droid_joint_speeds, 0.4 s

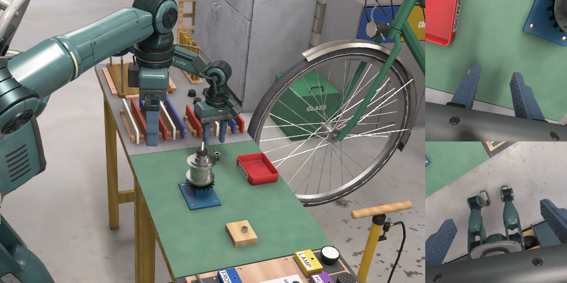R joints 150 22 -120 84 -36 97 -130, 402 -109 416, 0 0 -100, 0 -100 0, 110. L joints 106 44 -120 69 -72 77 -49, 563 348 107, 1 -1 -100, -93 -37 0, 40. Torso joints 405. Base. Camera 430 -971 904, 8 85 -52, 100 -6 7

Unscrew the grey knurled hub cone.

[0.00, 0.00, 0.00, 0.00, 0.00, 0.00, 0.00, 0.00, 0.15, -0.03, 0.11, 0.31, -0.03, 0.15, -0.36, 0.64, 0.000, 0.000, 0.000, 0.000]
